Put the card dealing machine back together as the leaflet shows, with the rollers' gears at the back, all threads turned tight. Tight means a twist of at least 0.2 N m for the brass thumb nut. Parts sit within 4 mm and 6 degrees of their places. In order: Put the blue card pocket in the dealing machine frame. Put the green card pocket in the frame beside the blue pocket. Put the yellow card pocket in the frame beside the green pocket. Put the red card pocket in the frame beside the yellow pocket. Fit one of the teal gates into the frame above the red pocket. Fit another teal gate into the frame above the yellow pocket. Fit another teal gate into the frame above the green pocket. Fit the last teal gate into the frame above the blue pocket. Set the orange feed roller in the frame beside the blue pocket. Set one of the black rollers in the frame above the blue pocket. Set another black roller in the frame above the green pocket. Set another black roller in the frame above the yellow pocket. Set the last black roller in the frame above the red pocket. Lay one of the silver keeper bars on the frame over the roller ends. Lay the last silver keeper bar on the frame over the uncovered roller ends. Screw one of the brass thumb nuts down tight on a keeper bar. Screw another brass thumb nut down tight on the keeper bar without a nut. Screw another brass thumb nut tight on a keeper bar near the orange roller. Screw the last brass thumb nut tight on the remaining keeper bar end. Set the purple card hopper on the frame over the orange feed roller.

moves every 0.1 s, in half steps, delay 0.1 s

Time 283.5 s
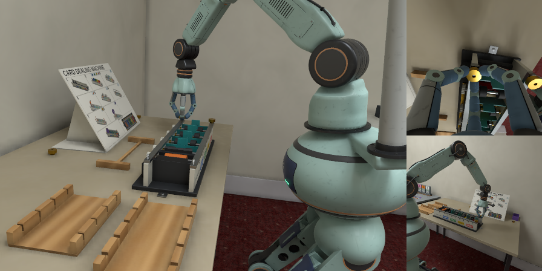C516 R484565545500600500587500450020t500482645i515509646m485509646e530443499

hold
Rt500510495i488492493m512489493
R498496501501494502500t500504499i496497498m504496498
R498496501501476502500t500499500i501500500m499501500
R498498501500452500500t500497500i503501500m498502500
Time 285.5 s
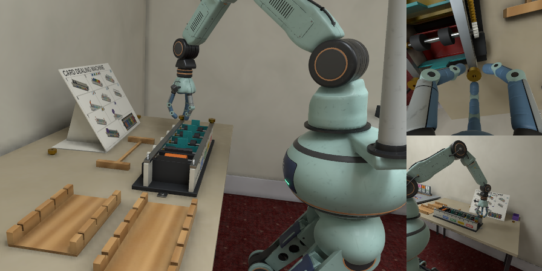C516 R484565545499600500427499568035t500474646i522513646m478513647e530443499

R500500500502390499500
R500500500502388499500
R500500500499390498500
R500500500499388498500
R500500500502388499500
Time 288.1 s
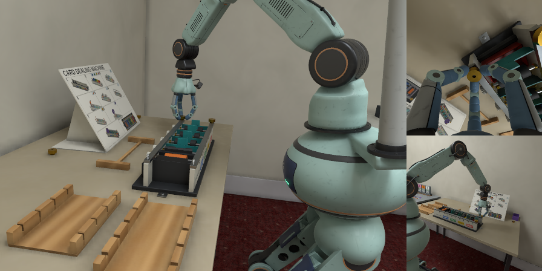C516 R484565545500600501532501405022t500481646i517510646m484510646e530443499

R500498500500600500500
R500498500500604500500t500510495i486493493m512491493
R500498500500604500500t500512494i484492491m515489491
R500498500500606500500t500516492i480490488m518487488
R500498500501608502500i479489488m519487488
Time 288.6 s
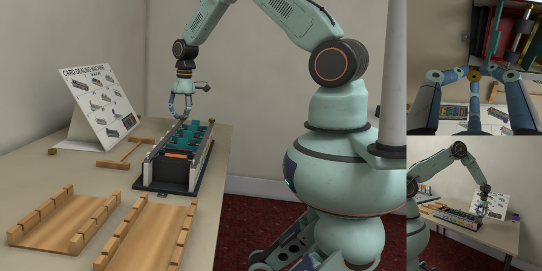C516 R484565545500600500441500420020t500482645i516509645m485510646e530443499

R500498500501604502500t500516492i480489488
R500498500498606501500
R501498502498606501500
R500498500500604500500
R500496500500604500500m518486488
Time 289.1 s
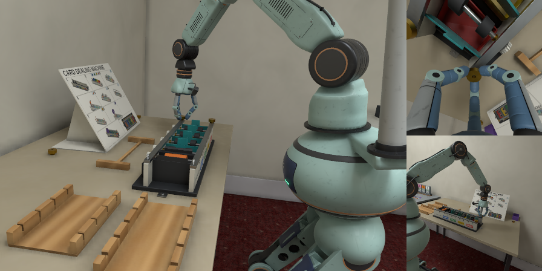C516 R484565545500600500400500506020t500482645i516509645m485509645e530443500

R500498500501606502500
R500498500501606502500
R500496500498606501500
R500498500498606501500
R500498500501606502500i481490489m517486488
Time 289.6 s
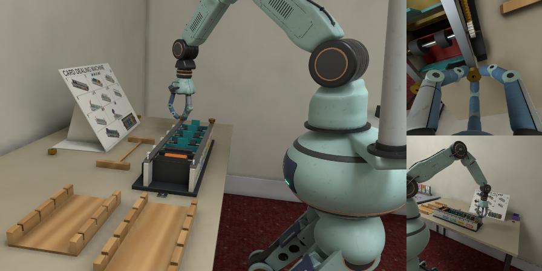C516 R484565545500600500450500586020t500482645i516508645m485509645e530443500

R499496498501608502500
R499496498500606500500i480492489m516484488
R499498498500606500500
R497498499501602502500i478495489m513480489
R498496501501580502500
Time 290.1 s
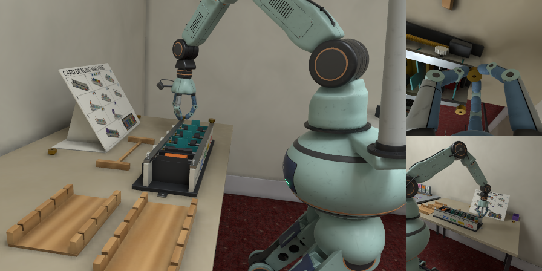C516 R485565545501600500543500590020t500482645i518505645m488513645e530443500

R503500501499462498500t500515493i477499489m514480488
Ri477502490m514479487
hold
Ri480498490m519484486
hold
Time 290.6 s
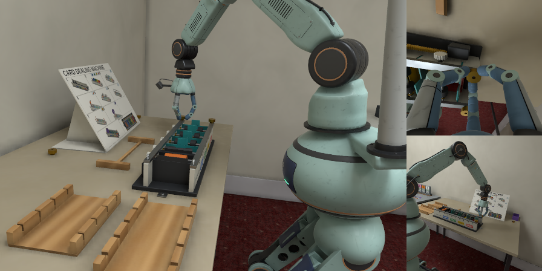C516 R484565545501600500545500589019t500483645i514507645m482507646e530443500

R502500499500500500500t500514493i481498491m519486488
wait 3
R500500500
hold
hold
Ri482499491m521486487
R502500499t500510495i488497494m515490491
R506500498500494500500t500503499i496500499m505497498
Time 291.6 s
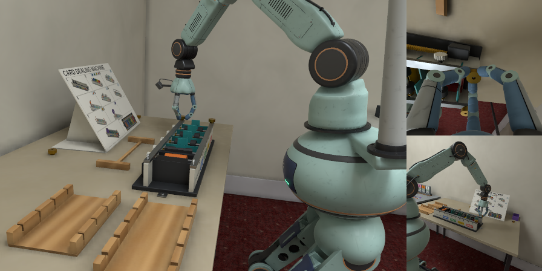C516 R484565545501600500545500589019t500483645i514507645m481508646e529444500

R508500497500488500500t500499500i501501500m499500500
R506502498500486500500t500497500i502502500m497501500
R506502498500488500500t500495500i504503500m495502500
R504500499500492500500t500490500i508506500m494505500
R500500500500496500500i508507501
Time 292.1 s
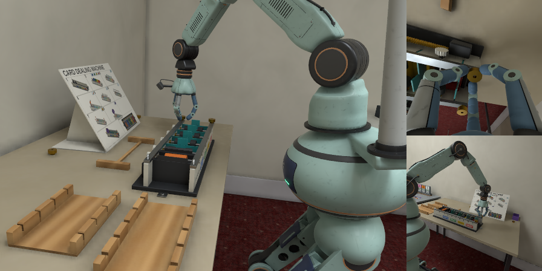C516 R485565545500600500536500593029t500478646i519509646m478510646e530443499

R500500500500496500500t500495501i506505501m498504501
Ri502502501
R500500500500498500500m500501500
R500500500500498500500
R500500500500496500500
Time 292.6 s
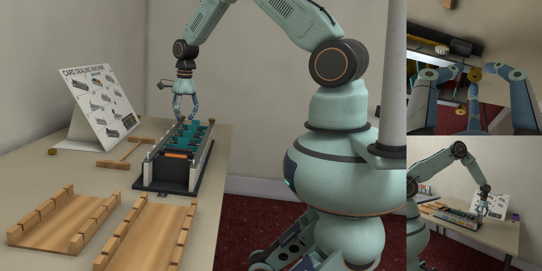C516 R485565545500600500534500594042t500471647i525515647m475514647e530443499

R500500500500492500500
R500500500500474500500
R500500500499454498500
R500500500499444498500
R500500500500446500500
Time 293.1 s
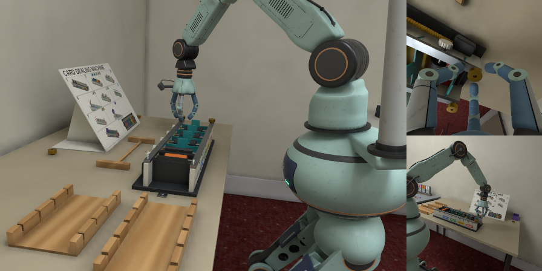C516 R485565545501600500509500600042t500471647i525515647m475514646e530443499

R500500500501454502500
R502498499499464503500
R502498499498480501500
R502500499500492500500
hold
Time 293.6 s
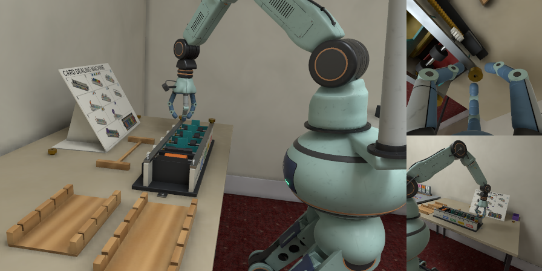C516 R485565544500600500477500597042t500471647i525515647m475514646e530443499

R500500500
Rt500507500i494496500m506497500
R497500502t500512500i489494500m510495500
R495498503t500511500i490494500m510495500
Rt500504498i494496497m506497498
R498500501t500511495i486492492m513492493
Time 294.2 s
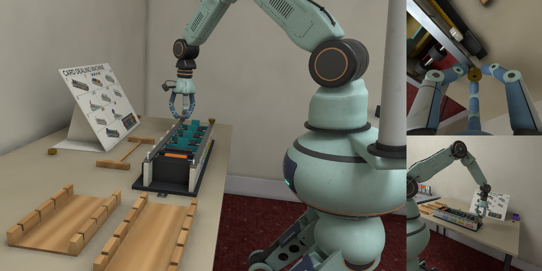C516 R484565545500600500477500597024t500480647i518510647m483510647e530443499

R498500501t500514492i483490489m516491490
Rt500514493i484491491
Rt500515492i483491490m517491490
R500498500500502500500t500515493i482490490m518490490
R498498501500510500500m518490489
R498498501500520500500m518489489
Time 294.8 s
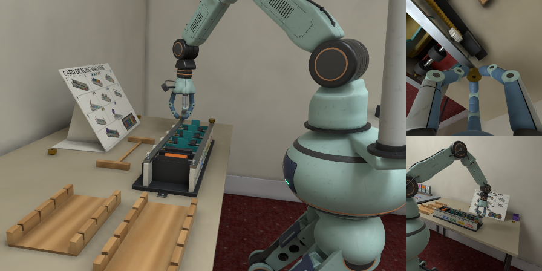C516 R484565545500600500477500597020t500482646i515509645m484509645e530443500

R500498500500530500500
R500498500500538500500t500518491i479490487m520487487
R500498500500542500500t500519490i475490485m522485485
R500498500500544500500t500521489i472490483m523482483
R498498501500544500500t500520489i472492483m522480483
